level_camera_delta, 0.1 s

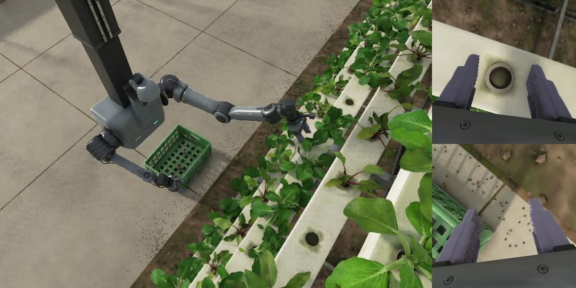R -271 1796 749, 52 85 12, 23 0 -97, 57. L 414 1241 780, 54 81 -25, -47 4 -88, 57. Base. Camera 2096, -2 86 51, 100 3 0

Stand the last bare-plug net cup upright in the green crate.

R499500501500500500500 L503514499500500499500 B500500500
